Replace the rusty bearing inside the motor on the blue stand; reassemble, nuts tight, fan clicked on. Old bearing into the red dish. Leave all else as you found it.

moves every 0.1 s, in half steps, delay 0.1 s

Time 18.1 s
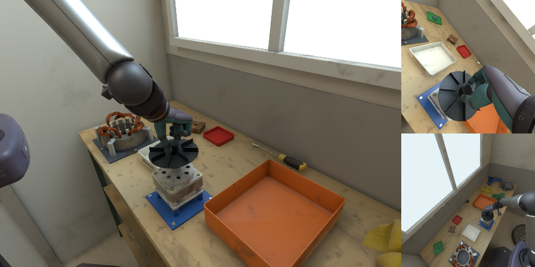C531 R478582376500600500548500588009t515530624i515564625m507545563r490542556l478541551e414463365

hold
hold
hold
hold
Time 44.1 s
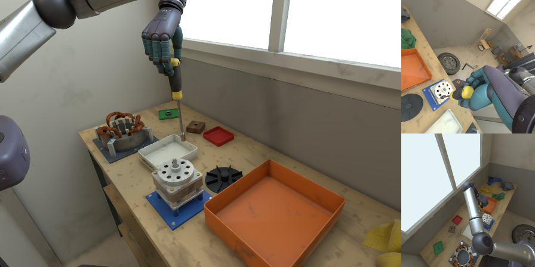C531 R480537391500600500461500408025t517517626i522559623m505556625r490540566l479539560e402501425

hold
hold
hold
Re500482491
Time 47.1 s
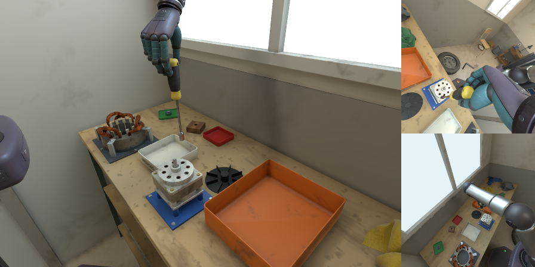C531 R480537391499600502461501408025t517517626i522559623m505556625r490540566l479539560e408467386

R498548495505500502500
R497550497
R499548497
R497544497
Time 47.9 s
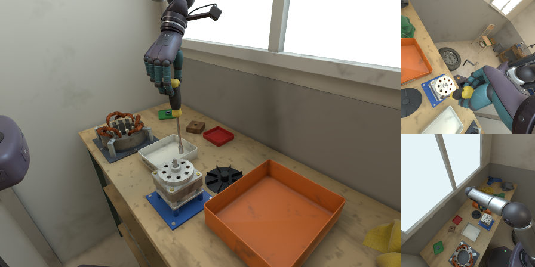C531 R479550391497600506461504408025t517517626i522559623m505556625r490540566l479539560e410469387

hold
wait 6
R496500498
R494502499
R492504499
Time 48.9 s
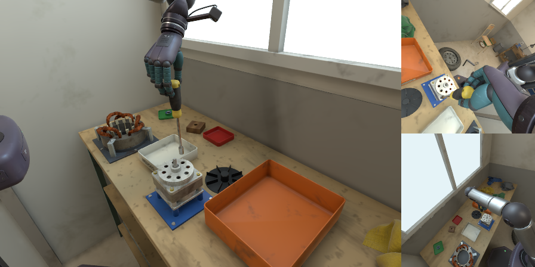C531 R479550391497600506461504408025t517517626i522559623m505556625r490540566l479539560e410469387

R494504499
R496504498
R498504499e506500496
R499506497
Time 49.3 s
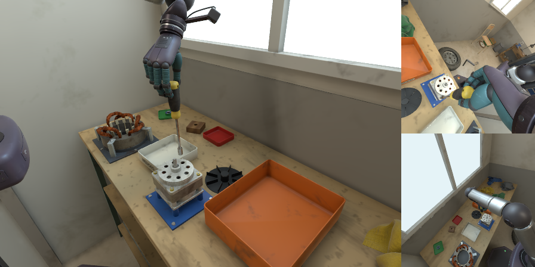C531 R479551391497600506461504408025t517517626i522559623m505556625r490540566l479539560e410468387

R499506497
R497506497
R498506499
hold
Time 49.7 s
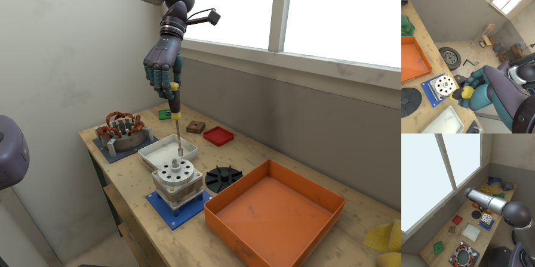C531 R479552391497600506461504408025t517517626i522559623m505556625r490540566l479539560e410468386

R499504497
hold
R497504497
hold
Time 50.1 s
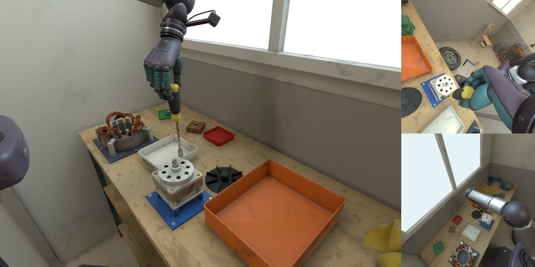C531 R479553391497600506461504408025t517517626i522559623m505556625r490540566l479539560e411469387

R499502497
R499502497
R499502497
R499504497
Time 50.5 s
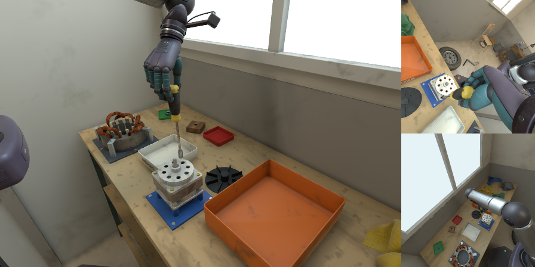C531 R478554391497600506461504408025t517517626i522559623m505556625r490540566l479539560e411469387

R498504499
R498506499
R498506499
hold
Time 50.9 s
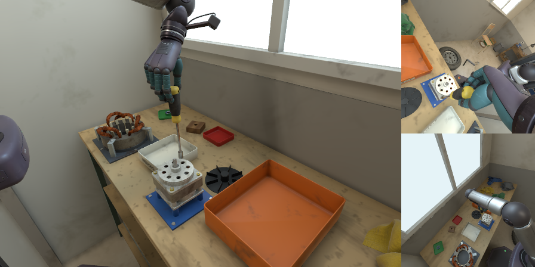C531 R478554391497600506461504408025t517517626i522559623m505556625r490540566l479539560e411469387

R499504497
R499504497
R499506497
hold
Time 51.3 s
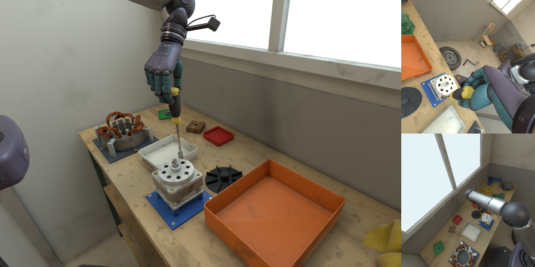C531 R478555391497600506461504408025t517517626i522559623m505556625r490540566l479539560e411469387

hold
hold
R499500497500494500500
R501500498500492500500
R502500496500500500500
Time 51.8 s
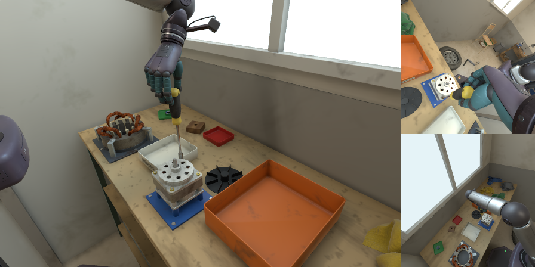C531 R479556391497600506462504408025t517517626i522559623m505555624r490540566l479539560e411469387

R502500496500512500500
R502498496500506500500
R502498496500496500500
hold
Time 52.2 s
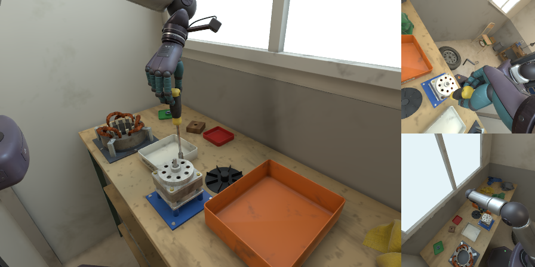C531 R479556391497600506460504408025t517517626i522559623m505556624r490540566l479539560e412470387

R499498497500498500500
hold
R499498497500504500500
hold
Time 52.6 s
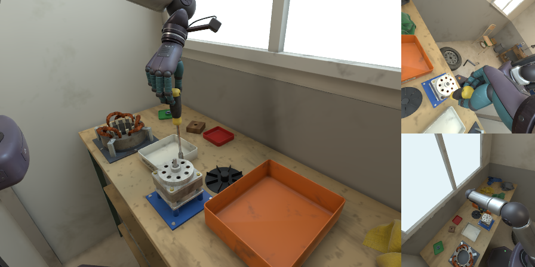C531 R479556391497600506462504408025t517517626i522559623m505556624r490540566l479539560e412470387

hold
R499500497t500512499i499495499m499501501
Rt500504500i500498500
Rt500499500i500501500m500501500
Rt500496500i500503500m501502499
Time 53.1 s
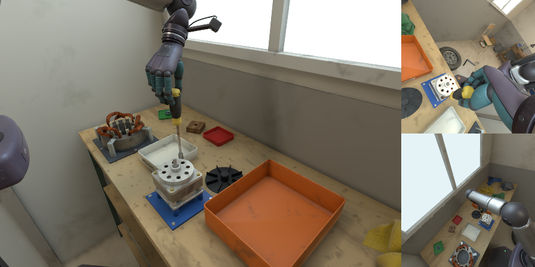C531 R479556390497600506461504408027t516517626i522560624m504557626r490540566l479539560e412470387

Rt500495499i500505500m501504499
Rt499493498i501516501m501520500
Rt499500498i501513501m501518500
Rt499503499i501509501m501513500
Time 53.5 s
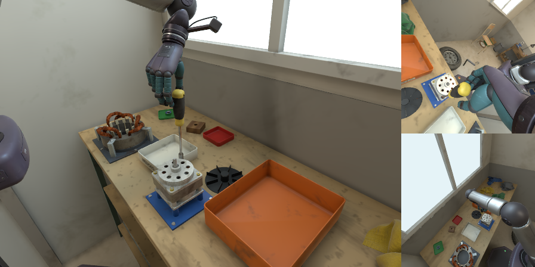C531 R479556390497600506461504408044t516511625i522570624m505569625r490540566l479539560e412470387

Rt499506500i501503501
hold
hold
R499504502496500498500
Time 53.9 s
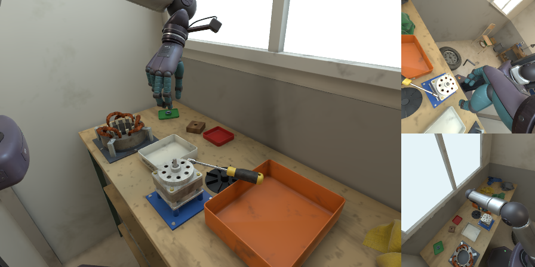C531 R479556390497600506461504408045t515516625i523576625m506576625r490540566l479539560e412470387

R500510504495500498500
R500514509492500494500t500501500
R500516509490500493500
R499512506
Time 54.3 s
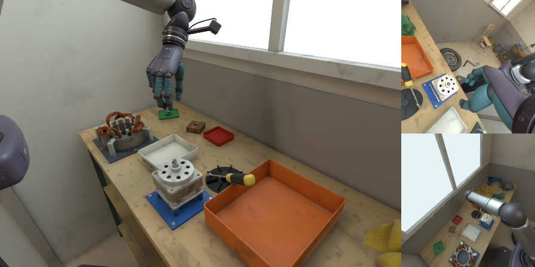C531 R479557391498600503461502408045t515517625i524576625m506576625r490540566l479539560e412471388

hold
hold
hold
hold
Rt500506500i500495500m500496501
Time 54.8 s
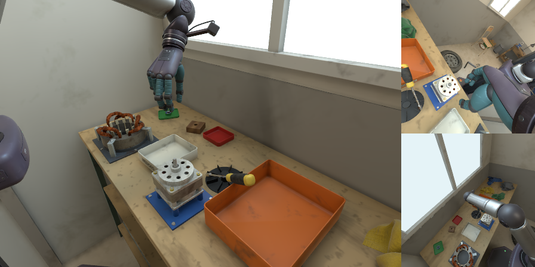C531 R480559392500600500461500408044t515517625i524576625m506576625r490540566l479539560e412471390

hold
Rt500506500i500495500m500496501
Rt500506500i500495500m500494500
Rt500505500i500495500m500494500
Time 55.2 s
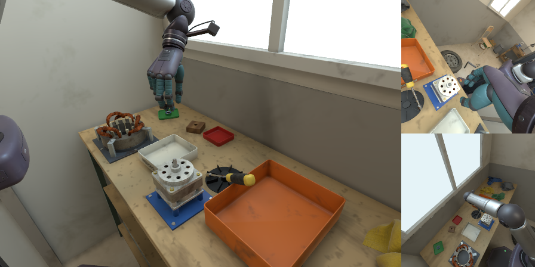C531 R480559392500600500461500408033t515523625i524571625m506572626r490540566l479539560e412472390

Rt500505500i500495500m500494500
Rt500506500i500495500m500494500
Rt500506500i500495500m500494500
Rt500506500i500495500m500494500
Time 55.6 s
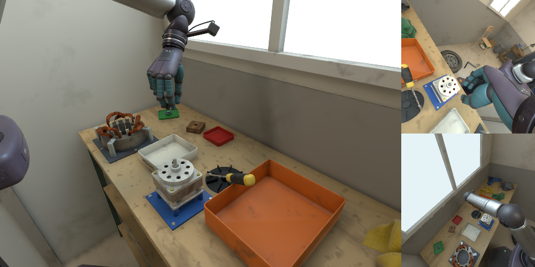C531 R480559392500600500461500408022t515529625i524565626m506565626r490540566l479539560e412472390

Rt500506500i500494500m500494500
Rt500506500i500494500m500494500
Rt500506500i500494500m500494500
Rt500506499i500494499m500494499
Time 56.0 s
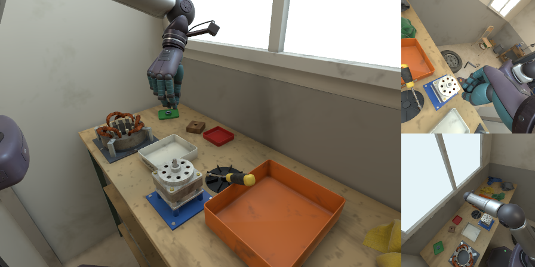C531 R480559392500600500461500408006t515537625i524557626m506557626r490540566l479539560e412472390

Rt500506499i500494499m500494499
Rt500506498i500498499m500497498r500500499l500500499
Rt501513495i499495498m500495497r500500497l500500498
Rt501515495i498494498m499494497l501500497
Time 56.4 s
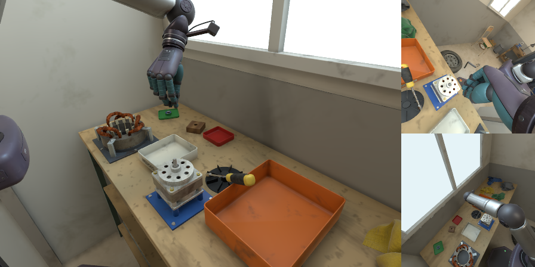C531 R480559392500600500461500408000t515543624i524553625m506552625r490540566l478539560e412472390

Rt500505499i499498500m500498500r500500497l501501497
R498498499500486500500t500502500i499499500m500499500r500500497
R498500499500462500500t500502499r500500497l500500498
R498498499500426500500t500503499i500498499l500500498
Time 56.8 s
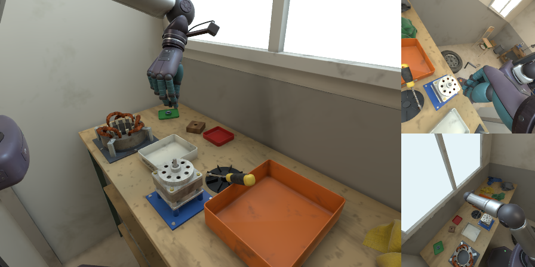C531 R480559392500600500464500407000t515544624i523553625m506552625r490540562l479540556e412471390

R499498497500390500500r500501498
R499498497500362500500e424436446
R499498497500346500500r500501500
R498498499500340500500
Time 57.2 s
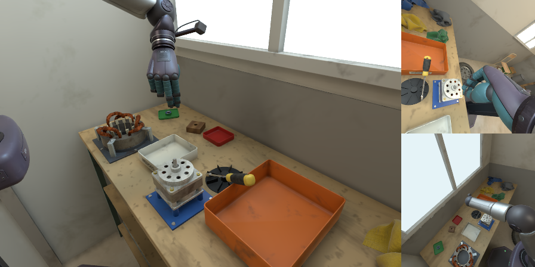C531 R480559392500600500517500401000t515543624i524553625m506552625r490541560l479540555e404465387

R498498499500336500500
R496498500499342497500
R496500500499352497500
R494500499501364498500
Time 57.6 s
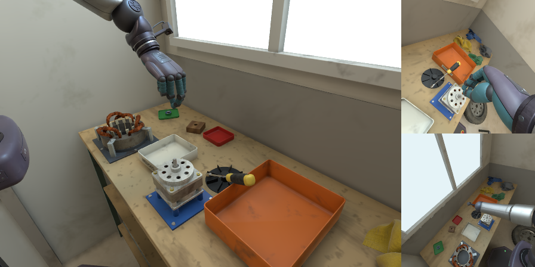C531 R480559392499600500584501446000t515543624i524553625m506552625r490541560l479540555e392456374

R496498500501384498500
R499496497501402498500
R502496496502418496500
R502496496501426498500
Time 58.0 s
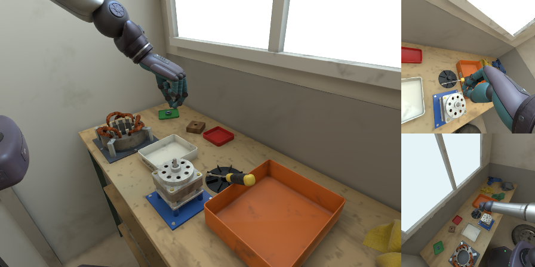C531 R479559392499600499600501504000t515543624i524553625m506552625r490541560l479540555e388453363

R502498496501430498500
R502496496501428498500e531508413
R500496496501426498500
R500496496503424499500e542520403
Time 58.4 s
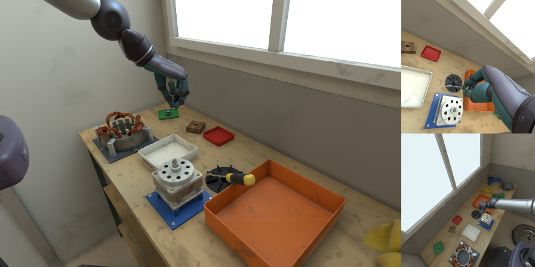C531 R479559392499600499592501540000t515543624i524553625m506552625r490541560l479540555e391453352

R499496497503420499500
R500496500503400499500
R500496500503376499500
R501494498503354499500
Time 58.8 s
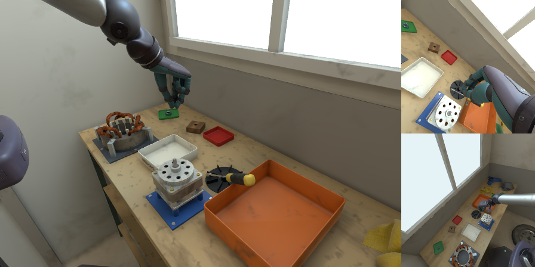C531 R479559392499600499566502575000t515543624i524553625m506552625r490541560l479540555e398457337

R502494496503344499500
R501496494503338499500
R500500496503336499500
R500502496502336501500
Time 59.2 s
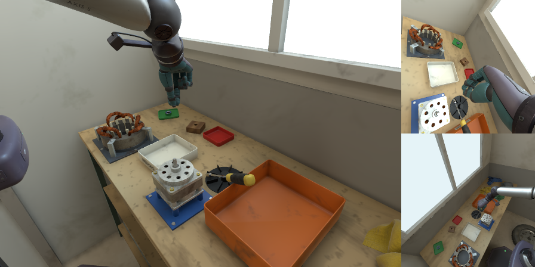C531 R479558392501600499492501600000t515543624i524553625m506552625r490541560l479540555e415471320

R499504497499338502500
R497504497499356502500
R496502498497378501500
R496502498497418501500
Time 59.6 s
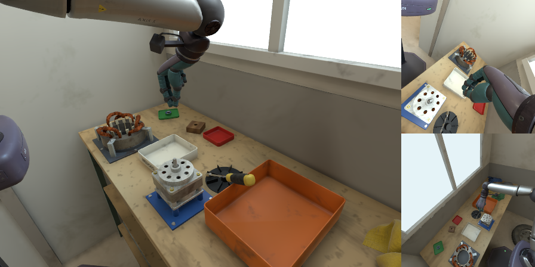C531 R480559392501600502423500564000t515543624i524553625m506552625r490541560l479540555e433488323

hold
hold
R498500499497492501500
hold
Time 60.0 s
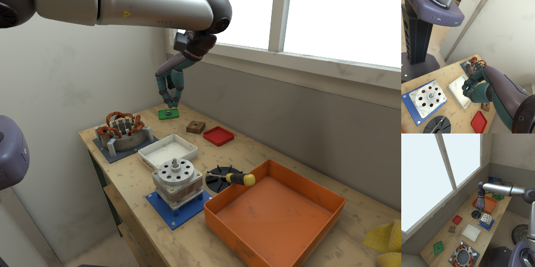C531 R480559392500600501409500541000t515543624i524553625m506552625r490541560l479540555e439492329

hold
hold
R510508492500522500500
R529518480500550500500t500497500i500504500m500505500r500500501l500500501
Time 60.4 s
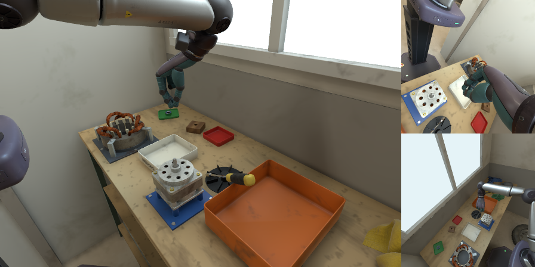C531 R480559392500600500408500540000t515543624i524553625m506552625r490541560l479540555e439492330

R554532468500586500500t500482501i502517501m500518501r500500502l500499502e486508450
R575542457500612500500t500472501i501521501m501526501r499501503l500499504e477506435
R587550449500632500500t500474500i500523500m500523500r499500503l500499504e470500431
R595554446501642498500e463490437
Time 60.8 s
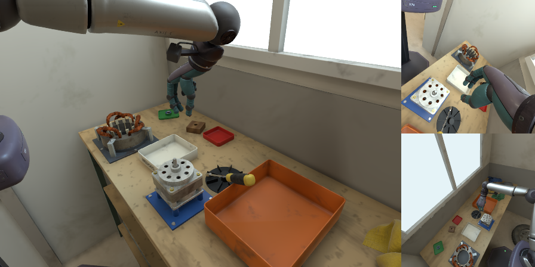C531 R488564388500600500432500574032t515524625i525570626m507572626r490542563l478539557e438493325

R596556445501646498500e458478448
R598556444501648498500i499502500r500499501e461472465
R598554444501650498500e466462487
R599556442499650497500r500499501
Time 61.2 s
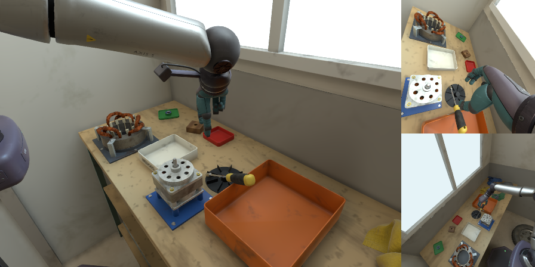C531 R503572380499600500501500600052t515514624i524580625m506580625r490541565l478539559e432491316

R598554444499650497500
R596556445499646497500
R587552449499634497500
R575550455500616496500
